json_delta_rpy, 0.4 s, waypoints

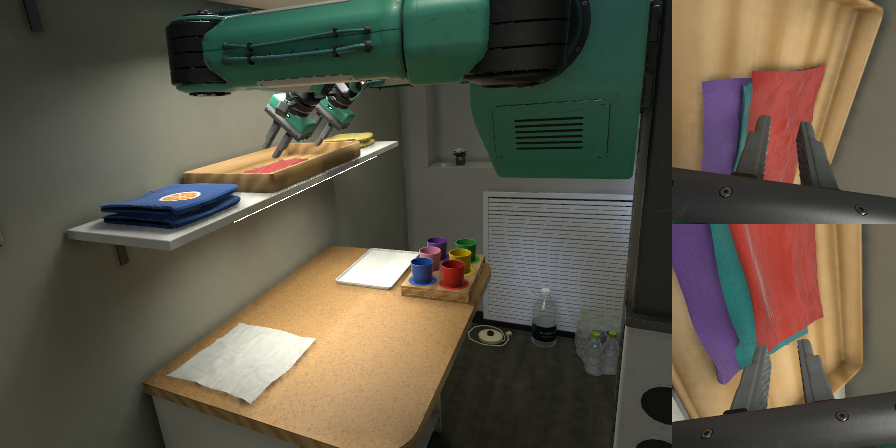R 681 -227 468, 67 3 -74, 74 4 67, 25. L 676 -38 469, 68 3 -74, 73 3 68, 24. Base. Camera -31 801 601, 52 -80 -30, -85 -52 -10

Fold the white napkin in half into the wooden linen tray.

{"right": {"position": {"x": -11.4, "y": -1.2, "z": 11.6}, "rotation": {"roll": -0.1, "pitch": 0.0, "yaw": 0.0}}, "left": {"position": {"x": -11.1, "y": -0.9, "z": 11.5}, "rotation": {"roll": 0.1, "pitch": 0.1, "yaw": 0.0}}, "base": {"forward": 0.0, "left": -0.2, "turn_left": 0.0}}
